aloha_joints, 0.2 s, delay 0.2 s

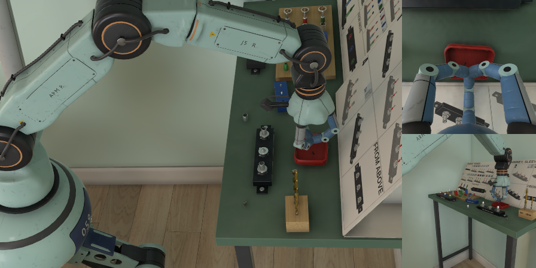R joints -8 37 70 -1 62 -50, 584 80 32, 0 0 -100, 53 85 1, 0, tips 0 -7 132, 6 3 132, -6 4 132. Torso joints 191. Camera 552 -797 958, -16 70 -70, 99 8 -15
[-0.133, 0.650, 1.218, -0.023, 1.087, -0.868, 0.00, 0.000, -0.007, 0.132, 0.006, 0.003, 0.132, -0.006, 0.004, 0.132, 0.191]

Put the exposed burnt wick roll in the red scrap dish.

[-0.134, 0.660, 1.233, -0.024, 1.059, -0.866, 0.00, 0.000, -0.004, 0.130, 0.000, -0.001, 0.127, -0.001, 0.001, 0.128, 0.191]
